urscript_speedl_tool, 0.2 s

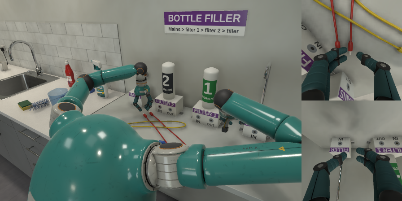R 331 490 727, 44 73 53, -81 7 58, 22, tips 0 -20 145, 12 19 146, -12 19 146. L -75 570 1024, -1 100 0, -91 -1 -42, 22, tips 0 20 145, 12 -19 146, -12 -19 146. Base. Camera 628, -3 46 89, 100 6 0

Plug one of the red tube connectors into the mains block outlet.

speedl(in_tool([0.000, 0.000, 0.000, 0.00, 0.00, 0.00]), a=5) # right
rq_move(208) # right
set_thumb([0.000, 0.000, 0.000]) # right
set_index([0.000, 0.000, 0.000]) # right
set_middle([0.000, 0.000, 0.000]) # right
speedl(in_tool([0.033, -0.017, 0.089, 0.00, 0.00, -0.12]), a=5) # left
rq_move(210) # left
set_thumb([0.000, 0.000, 0.000]) # left
set_index([0.000, 0.000, 0.000]) # left
set_middle([0.000, 0.000, 0.000]) # left
set_base([0.000, 0.000, 0.00])
